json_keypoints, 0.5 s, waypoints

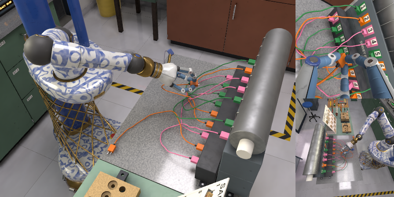R 545 301 955, 51 72 -47, 85 -34 39, 16, tips 0 -19 146, 8 5 142, -18 10 146. Base. Camera 1103 -331 1754, -55 40 -73, 64 77 -6
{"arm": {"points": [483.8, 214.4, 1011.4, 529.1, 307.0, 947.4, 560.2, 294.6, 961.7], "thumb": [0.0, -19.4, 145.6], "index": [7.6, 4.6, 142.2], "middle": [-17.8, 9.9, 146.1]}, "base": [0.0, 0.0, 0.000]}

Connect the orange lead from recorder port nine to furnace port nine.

{"arm": {"points": [579.4, 127.1, 1028.4, 650.2, 202.7, 966.8, 666.4, 191.0, 975.0], "thumb": [0.0, -12.5, 143.1], "index": [8.0, 4.9, 142.4], "middle": [-9.7, 1.2, 141.7]}}
